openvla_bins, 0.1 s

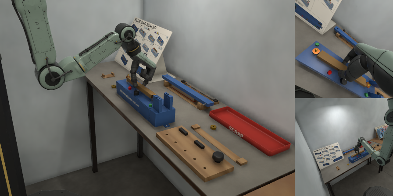R -33 -65 1456, -17 93 33, 86 -3 51, 12, tips 20 35 148, 21 77 150, 8 54 76, -13 52 68. Base. Camera 671, 2 -90 -43

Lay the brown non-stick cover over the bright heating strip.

127 129 128 132 132 121 0 128 128 128 128 128 128 128 128 128 128 128 128 128 128 128
